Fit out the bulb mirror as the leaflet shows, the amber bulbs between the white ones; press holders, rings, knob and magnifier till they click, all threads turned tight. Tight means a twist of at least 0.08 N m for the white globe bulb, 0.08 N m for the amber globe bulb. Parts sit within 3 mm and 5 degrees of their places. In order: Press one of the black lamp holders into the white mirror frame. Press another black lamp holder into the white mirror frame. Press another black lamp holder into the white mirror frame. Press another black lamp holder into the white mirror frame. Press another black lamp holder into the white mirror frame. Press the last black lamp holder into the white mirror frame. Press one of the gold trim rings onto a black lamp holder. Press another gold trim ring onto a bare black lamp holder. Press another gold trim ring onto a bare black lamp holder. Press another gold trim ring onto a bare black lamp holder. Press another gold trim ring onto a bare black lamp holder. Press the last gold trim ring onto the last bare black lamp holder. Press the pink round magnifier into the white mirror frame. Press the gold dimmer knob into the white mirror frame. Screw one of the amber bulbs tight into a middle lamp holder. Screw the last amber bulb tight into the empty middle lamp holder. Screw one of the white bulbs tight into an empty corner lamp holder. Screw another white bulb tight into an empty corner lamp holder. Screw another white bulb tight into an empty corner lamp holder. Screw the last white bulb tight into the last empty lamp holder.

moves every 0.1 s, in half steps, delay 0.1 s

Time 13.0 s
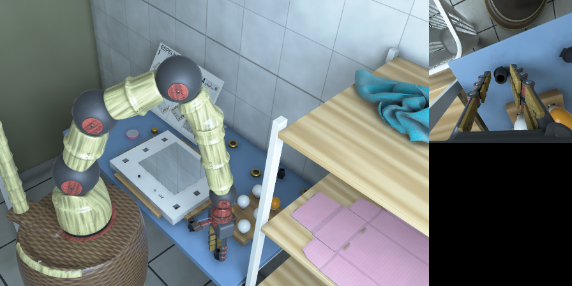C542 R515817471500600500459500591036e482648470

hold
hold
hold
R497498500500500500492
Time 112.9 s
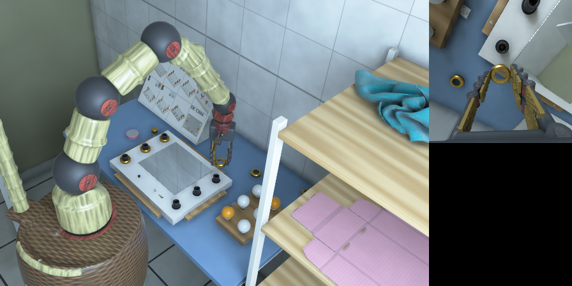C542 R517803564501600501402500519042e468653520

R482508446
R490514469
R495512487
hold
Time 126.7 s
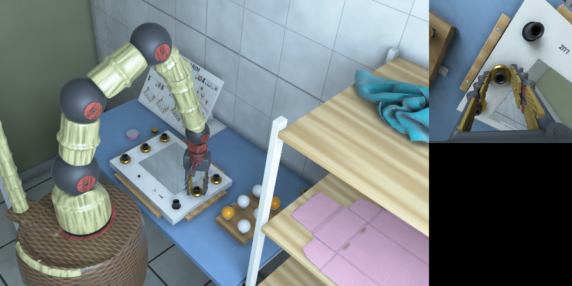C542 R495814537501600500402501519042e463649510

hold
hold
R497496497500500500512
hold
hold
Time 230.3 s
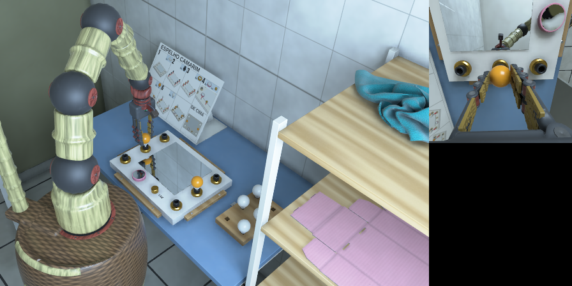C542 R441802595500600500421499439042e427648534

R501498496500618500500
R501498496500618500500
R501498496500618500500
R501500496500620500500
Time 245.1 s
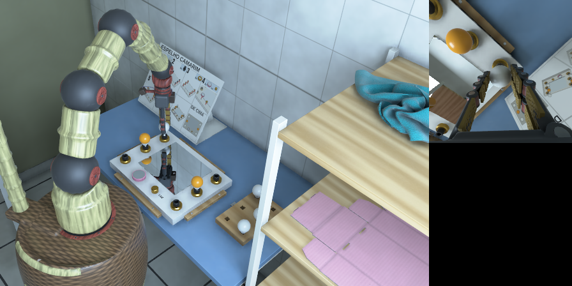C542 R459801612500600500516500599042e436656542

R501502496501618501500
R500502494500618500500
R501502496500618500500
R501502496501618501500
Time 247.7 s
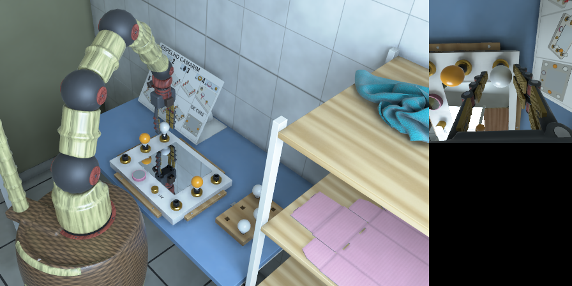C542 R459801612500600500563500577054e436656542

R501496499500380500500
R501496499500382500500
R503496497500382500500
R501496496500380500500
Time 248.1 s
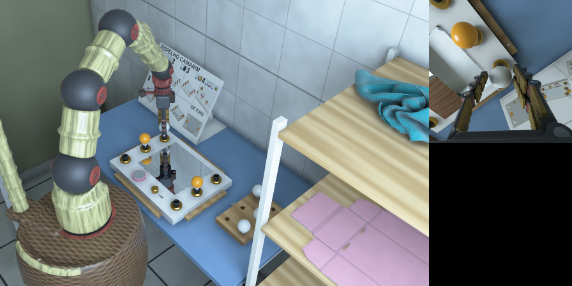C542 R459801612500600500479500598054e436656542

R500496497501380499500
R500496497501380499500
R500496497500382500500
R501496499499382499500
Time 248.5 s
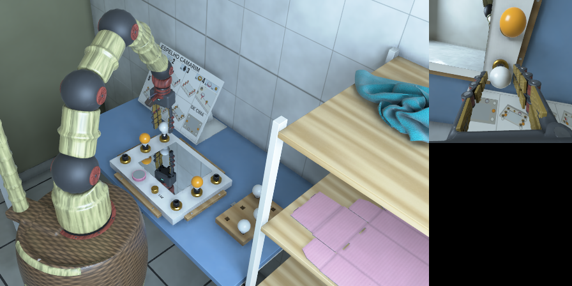C542 R459801612500600500410500545054e436656542

R501496499500380497500
R501498499500380500500
R501498496500380500500
R503496497500380500500
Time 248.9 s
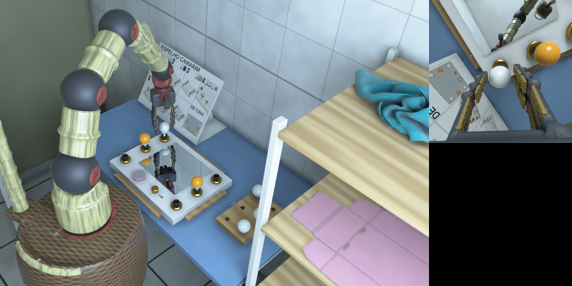C542 R459801612500600500409500458055e436656542

R500496497501382499500
R500496497501382499500
R500496497499380499500
R501496499499380499500
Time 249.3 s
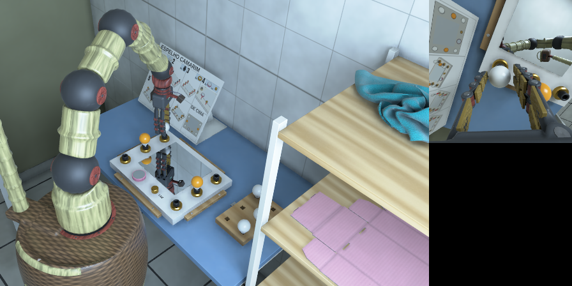C542 R459801612500600500476500403054e436656542

R501498499500380500500
R501498496500382500500
R501496496501382499500
R500496497501398499500
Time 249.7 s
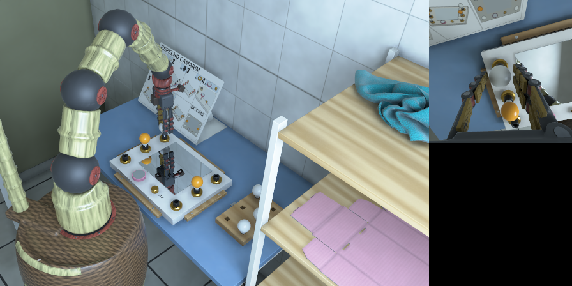C542 R459801612500600500569500428054e436656542

R500496497500444500500
hold
hold
hold
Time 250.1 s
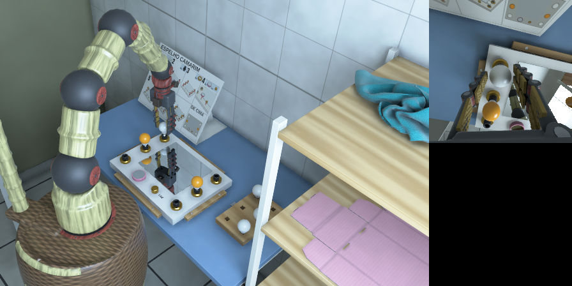C542 R459801612500600500585500447054e436656542

R501496499500500500485
hold
hold
hold
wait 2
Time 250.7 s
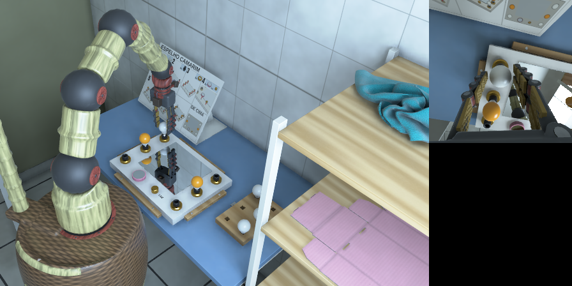C542 R459801612500600500585500447054e436656542

hold
hold
R501498496501518501500
R501498496501564501500
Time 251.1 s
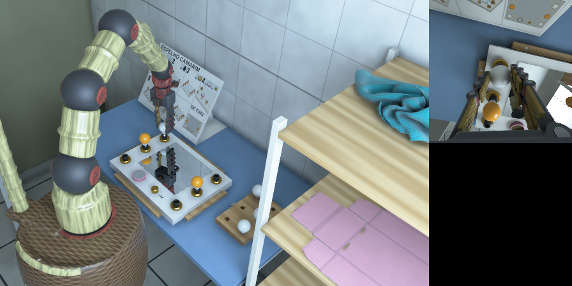C542 R459801612500600500585500447042e436656542

R501500496501604501500
R500500497500618500500
R500500497499620501500
R500500497500620503500
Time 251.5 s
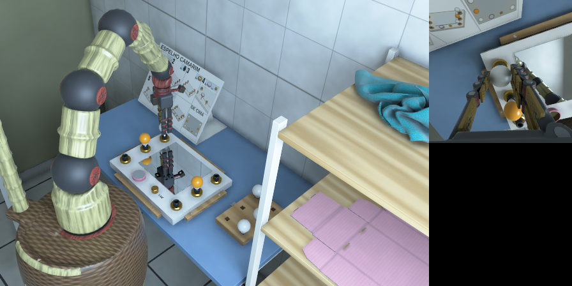C542 R459801612500600500535500406042e436656542

R501500496501620501500
R501500496501618501500
R501500496501618501500
R501500496500620500500
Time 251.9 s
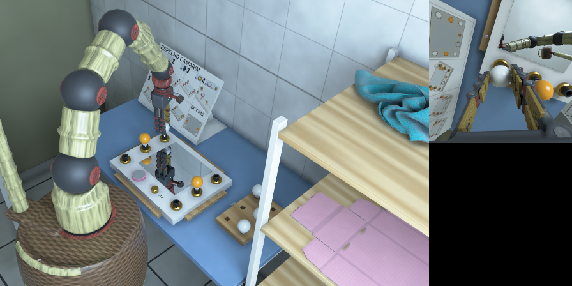C542 R459801612500600500449500414042e436656542

R501500496500620500500
R500500497501620501500
R501500496501620501500
R501500496500618503500
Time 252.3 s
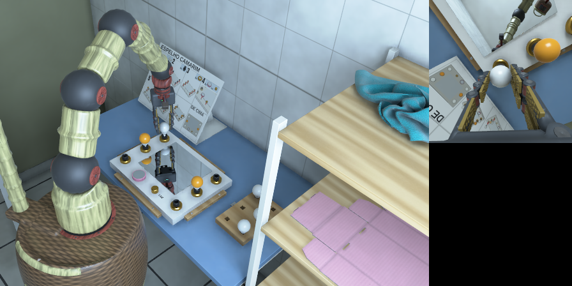C542 R459801612500600500401500486042e436656542

R501500496500618503500
R500500497500620500500
R500500497500620500500
R500500497501620501500
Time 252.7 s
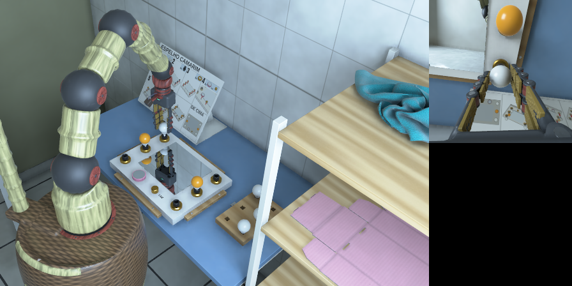C542 R459802612500600500427500569042e436656543

R501500496501620501500
R500500497501618501500
R500500497501618501500
R500498497501620501500
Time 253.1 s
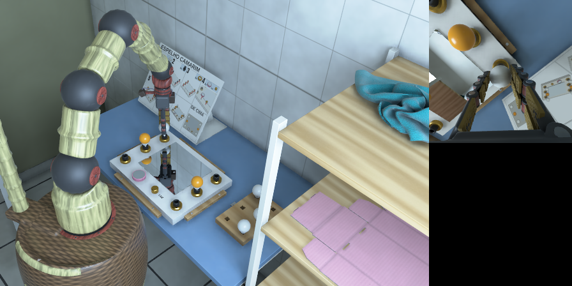C542 R459802612500600500519500598042e436656543

R500498497501620501500
R500500497501620501500
R501498499501620501500
R501498499501620501500
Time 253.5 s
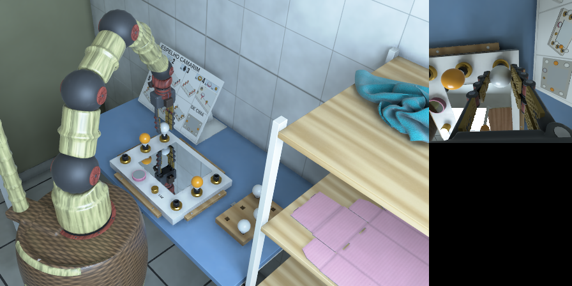C542 R459802612500600500583500556042e436656542

R503498497500600500500
R503498497500554500500
hold
hold
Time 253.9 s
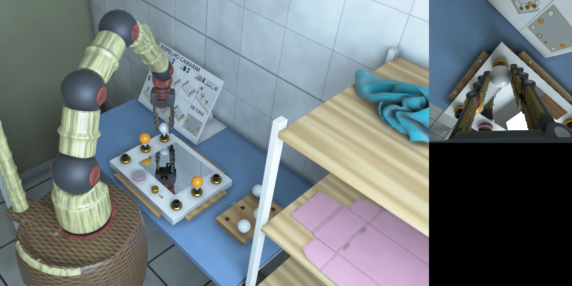C542 R459802612499600500600501491042e436657543

R500498497501500499512
hold
hold
hold
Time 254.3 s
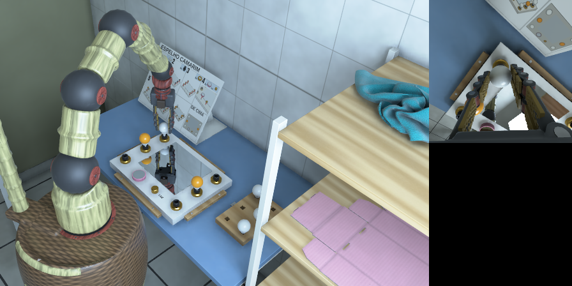C542 R459802612500600500600500490042e436656542

hold
hold
R503496497500496500500
R503496497500460500500
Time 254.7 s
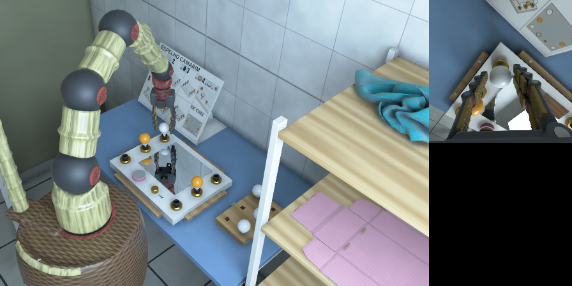C542 R459802612500600500600500490054e436656542

R501496499500412500500
R500496497500386500500
R500496497499382499500
R500496497500382497500
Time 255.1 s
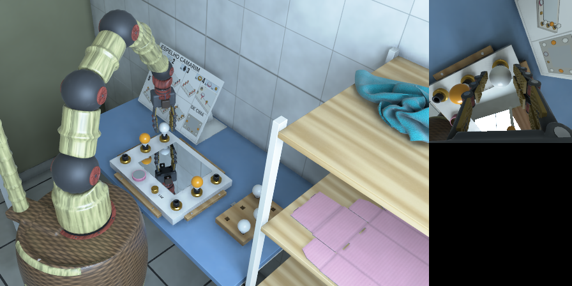C542 R459802612500600500590500543054e436657543

R500496497500380500500
R501496496500380500500
R503496497500382500500
R503496497500382500500
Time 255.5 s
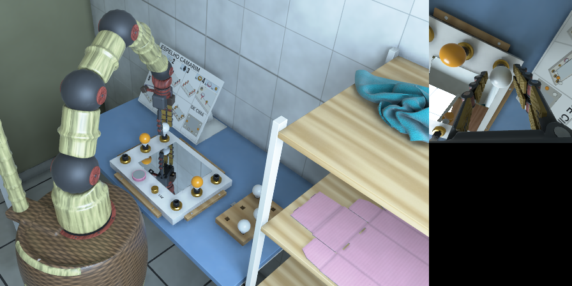C542 R459802612500600500523500597054e436656542

R501496499500380500500
R500496497500380500500
R500496497500380497500
R501496499500382497500
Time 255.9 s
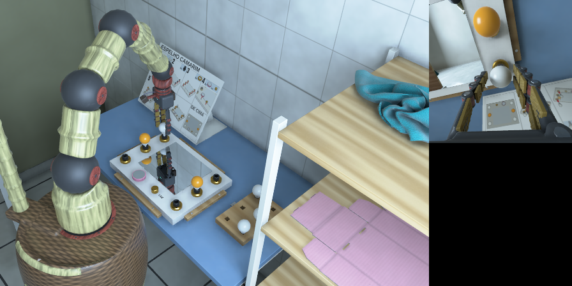C542 R459802612500600500438500579054e436656542

R500496497500382500500
R503496497500380500500
R503498497500380500500
R500498497500382500500
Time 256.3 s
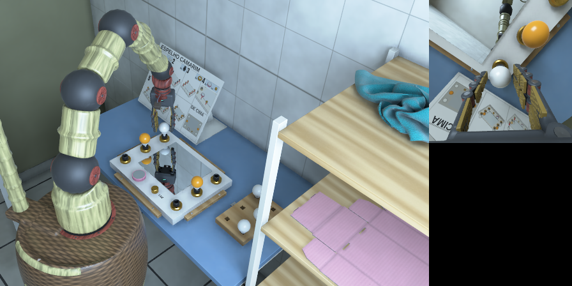C542 R459802612500600500400500501054e436656542

R500496497501382499500
R500496497501380499500
R500496497500380497500
R501496499499380499500
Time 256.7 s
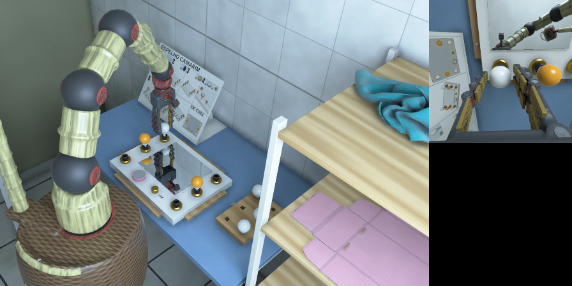C542 R459802612500600500437500423054e436656542

R501496499500382500500
R503498497500382500500
R501498496501380499500
R500496497501380499500
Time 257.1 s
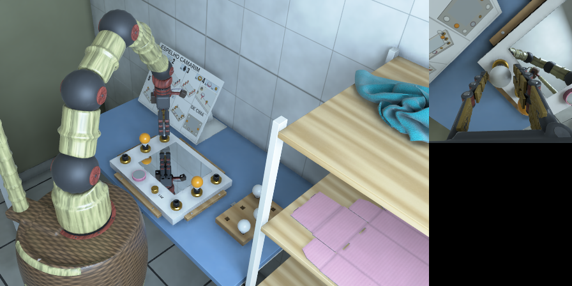C542 R459802612500600500520500402054e436656542

R500496497500384500500
R500496497500422500500
R501496499500468500500
hold
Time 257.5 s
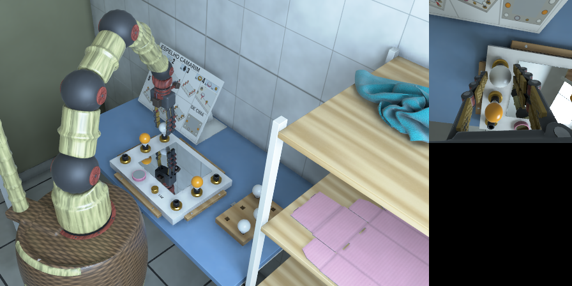C542 R459802612500600500583500445054e436656542

hold
R501498496500502500485
hold
hold
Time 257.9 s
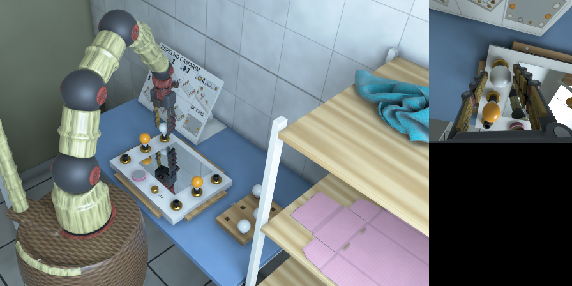C542 R459802612500600500585500447054e436656542

hold
hold
hold
R500496497500502500500
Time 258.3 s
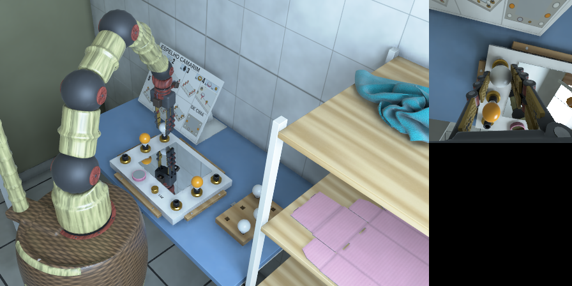C542 R459802612500600500585500447042e436656542

R500498497500540500500
R500498497501588501500
R500498497501614501500
R500500497501618501500
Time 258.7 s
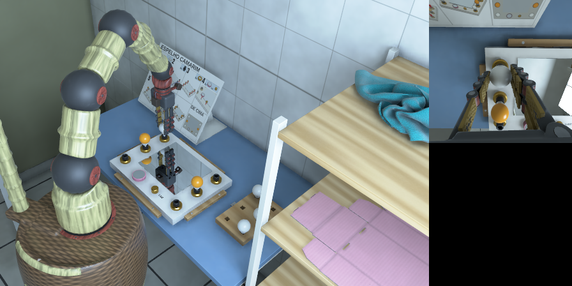C542 R459802612500600500564500423042e436656542

R500500497501620501500
R501498496500620503500
R501498496500620503500
R501498496500620500500
